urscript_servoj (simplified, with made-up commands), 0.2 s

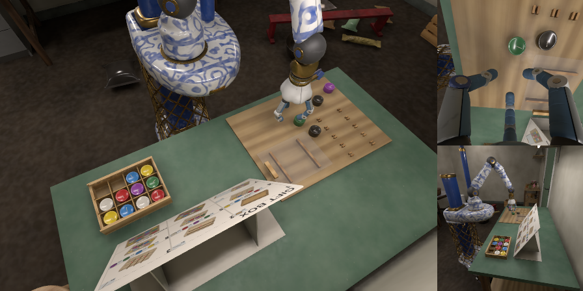R joints -47 35 -20 120 30 28 27, 403 209 867, 1 5 -100, 92 -39 -1, 51, tips 0 -33 146, 29 17 147, -29 17 146. Torso joints 568. Base. Camera 754 -242 1511, -46 25 -85, 47 88 0
servoj([-0.8174, 0.6093, -0.3512, 2.0911, 0.5201, 0.4964, 0.4720])
rq_move(164)
set_thumb([0.000, -0.033, 0.146])
set_index([0.029, 0.017, 0.147])
set_middle([-0.029, 0.017, 0.146])
set_torso([0.568])
set_base([0.000, 0.000, 0.0000])

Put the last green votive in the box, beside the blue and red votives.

servoj([-0.9225, 0.6726, -0.3829, 1.9843, 0.4803, 0.5508, 0.5846])
set_index([0.029, 0.017, 0.146])
